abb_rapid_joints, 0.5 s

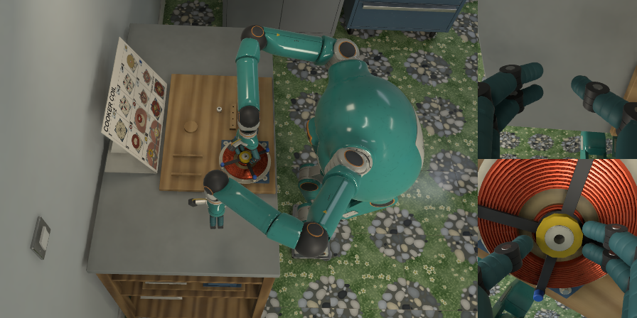R joints 128 30 -86 101 102 -78 140, 394 80 66, -1 1 -100, 72 -69 -2, 45, tips 0 -31 145, 12 31 146, -12 31 146. L joints 132 97 -100 106 -72 87 -49, 471 369 145, -1 0 -100, 12 -99 0, 26, tips 0 22 145, 12 -21 146, -12 -21 146. Torso joints 380. Base. Camera 410 985 1552, 0 -51 -86, -100 -8 4
T_ROB_R: MoveAbsJ [127.9,30.1,-86.3,101.3,101.8,-77.9,140.4], vmax, fine, tool0;
T_ROB_R: g_MoveTo 45.4;
T_ROB_R: Set_thumb [0.0,-31.4,145.0];
T_ROB_R: Set_index [11.5,30.8,146.4];
T_ROB_R: Set_middle [-11.5,31.4,146.3];
T_ROB_L: MoveAbsJ [132.5,96.9,-99.8,106.4,-72.2,87.0,-48.5], vmax, fine, tool0;
T_ROB_L: g_MoveTo 25.5;
T_ROB_L: Set_thumb [0.0,21.7,145.3];
T_ROB_L: Set_index [11.5,-21.0,146.5];
T_ROB_L: Set_middle [-11.5,-20.8,146.3];
Set_torso [380.2];
Set_base [0.0,0.0,0.0];

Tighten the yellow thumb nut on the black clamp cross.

T_ROB_R: MoveAbsJ [124.8,29.9,-83.1,101.5,99.2,-81.0,86.2], vmax, fine, tool0;
T_ROB_R: g_MoveTo 47.4;
T_ROB_R: Set_thumb [0.0,-32.0,145.0];
T_ROB_R: Set_index [11.5,31.6,146.3];
T_ROB_R: Set_middle [-11.5,31.6,146.3];
T_ROB_L: MoveAbsJ [132.3,96.8,-100.0,106.3,-72.2,86.8,-48.6], vmax, fine, tool0;
T_ROB_L: g_MoveTo 25.3;
T_ROB_L: Set_thumb [0.0,21.8,145.3];
T_ROB_L: Set_index [11.5,-20.7,146.4];
T_ROB_L: Set_middle [-11.5,-20.8,146.2];
Set_torso [381.2];
Set_base [0.1,0.0,0.0];
